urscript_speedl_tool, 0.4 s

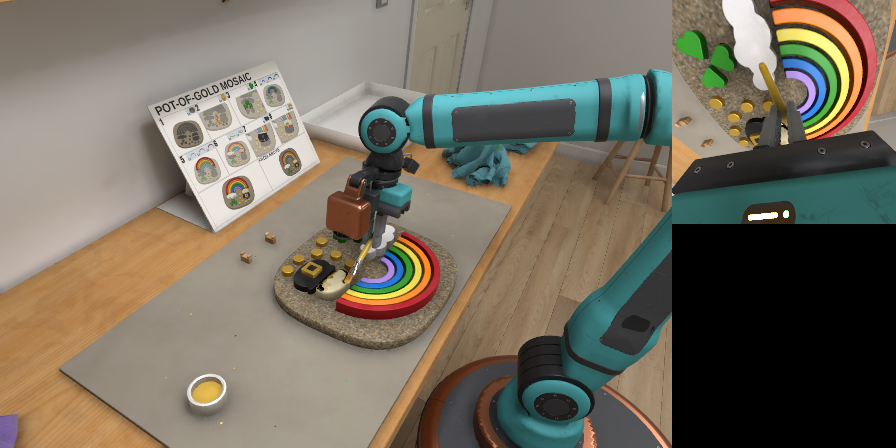R 82 547 748, -6 99 -10, 84 0 -55, 10. Camera 645, 1 57 82, 100 -2 0

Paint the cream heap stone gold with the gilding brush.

speedl(in_tool([-0.012, -0.002, 0.002, 0.00, 0.00, 0.00]), a=5)
rq_move(240)
